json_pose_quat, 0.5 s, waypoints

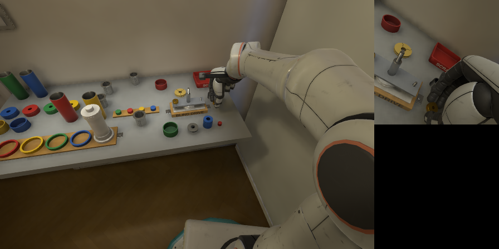R 612 99 59, 1 0 -100, 98 19 1, 15, tips 22 46 177, 33 83 178, 9 82 178, -14 58 82, -30 58 74. Base. Camera 19 164 556, 66 7 -74, 10 -100 0
{"arm": {"position": [0.612, 0.099, 0.059], "rotation": [0.004, 0.635, 0.772, 0.002], "gripper": 0.015, "thumb": [0.022, 0.046, 0.177], "index": [0.033, 0.083, 0.178], "middle": [0.009, 0.082, 0.178], "ring": [-0.014, 0.058, 0.082], "little": [-0.030, 0.058, 0.074]}, "base": [0.000, 0.000, 0.000]}

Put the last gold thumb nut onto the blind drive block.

{"arm": {"position": [0.622, 0.154, 0.098], "rotation": [0.002, 0.517, 0.856, 0.003], "gripper": 0.000, "thumb": [0.022, 0.061, 0.172], "index": [0.032, 0.077, 0.176], "middle": [0.009, 0.072, 0.174], "ring": [-0.014, 0.061, 0.079], "little": [-0.030, 0.058, 0.073]}}
